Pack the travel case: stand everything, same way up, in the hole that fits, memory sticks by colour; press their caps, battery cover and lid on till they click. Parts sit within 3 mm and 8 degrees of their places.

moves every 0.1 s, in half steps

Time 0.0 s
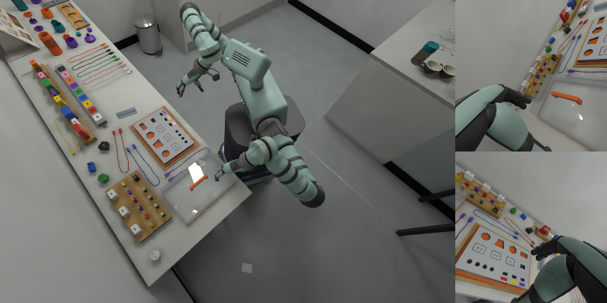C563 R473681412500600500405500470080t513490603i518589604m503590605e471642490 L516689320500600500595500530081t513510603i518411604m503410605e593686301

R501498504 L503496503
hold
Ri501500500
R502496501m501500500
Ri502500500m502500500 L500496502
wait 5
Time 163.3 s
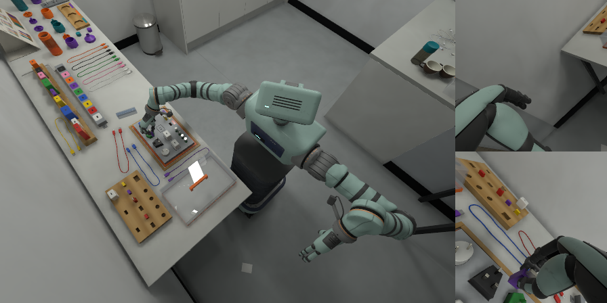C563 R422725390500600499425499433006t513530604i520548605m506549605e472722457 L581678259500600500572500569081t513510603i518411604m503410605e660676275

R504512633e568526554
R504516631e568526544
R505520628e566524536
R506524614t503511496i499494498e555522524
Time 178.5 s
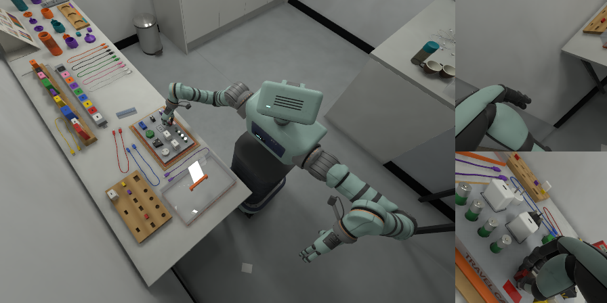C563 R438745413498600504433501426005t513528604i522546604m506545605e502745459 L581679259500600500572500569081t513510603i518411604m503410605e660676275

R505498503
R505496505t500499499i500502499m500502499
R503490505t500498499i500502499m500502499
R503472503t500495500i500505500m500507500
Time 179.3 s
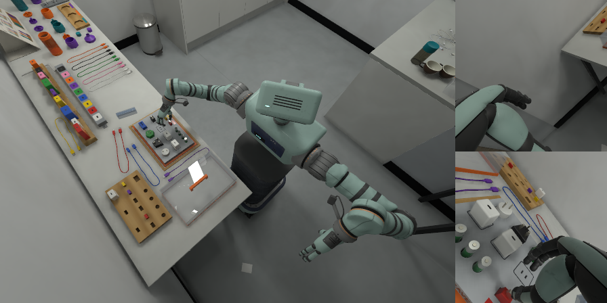C563 R435733407499600503432501426039t513514605i521566605m506566605e490735463 L582678259500600500572500569081t513510603i518411604m503410605e660676275

R449466397498502500500e403462447
R443474388498504500500e407470427
R442480386498504500500e418478412
R444486384496504501500e430484402
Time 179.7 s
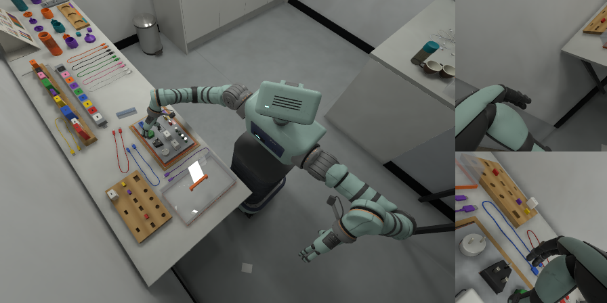C563 R422728384500600503430502428053t513506604i520572605m506573605e470727448 L581678259500600500572500569081t513510603i518411604m503410605e660676275

R444490384e442490394
R442494384497504503500e455492385
R442496382e463490379
R443498382496502501500e474484379
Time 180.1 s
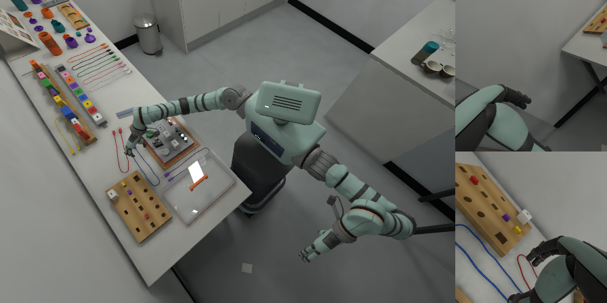C563 R409727358500600502428502430054t513506604i520572605m506573605e458724425 L581678259500600500572500569081t513510603i518411604m503410605e660676275

R443500382496504501500e480476379
R443502382
R445508381499502502500
R445510381497504503500
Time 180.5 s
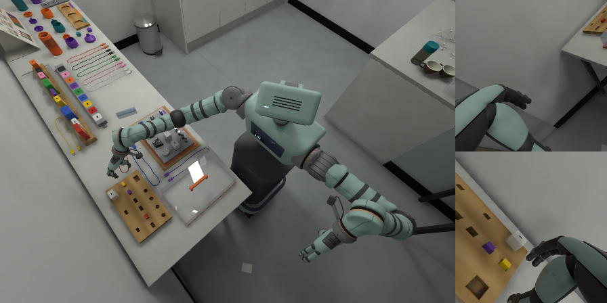C563 R396728333502600501427502432054t513506604i520572605m506573605e454715399 L581678259500600500572500569081t513510603i518411604m503410605e660676275

R447514389
R459522413
R474526440499502504500
R489516470
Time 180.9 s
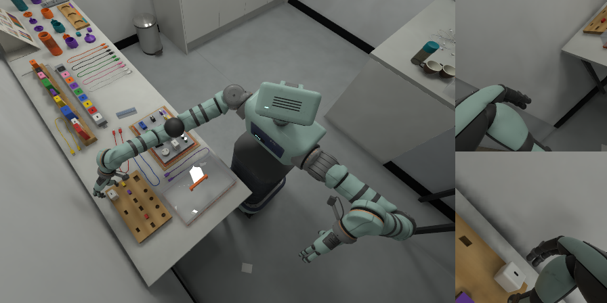C563 R386733313501600500425501434054t513506604i520572605m506573605e456700378 L581679258500600500572500569081t513510603i518411604m503410605e660676275

hold
R502500501
hold
hold
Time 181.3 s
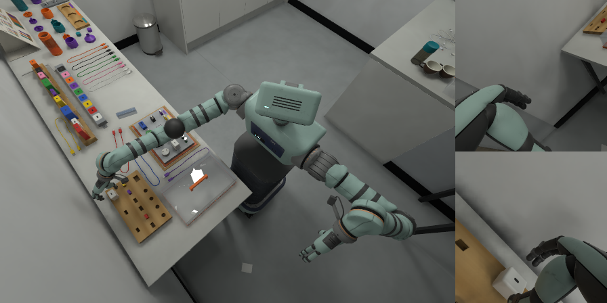C563 R385734312500600500425500434054t513506604i520572605m506573605e457699377 L581678259500600500572500569081t513510603i518411604m503410605e660676275

hold
hold
hold
R505498505
hold
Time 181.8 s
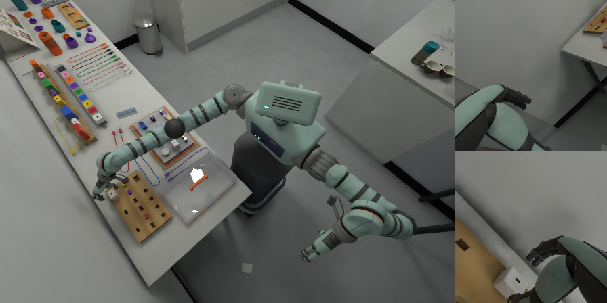C563 R386734312500600500425500434054t513506604i520572605m506573605e457699377 L582678259500600500572500569081t513510603i518411604m503410605e660676275

hold
hold
R503504503500496500500t500507500i500494500m500495500
R503514503500492500500
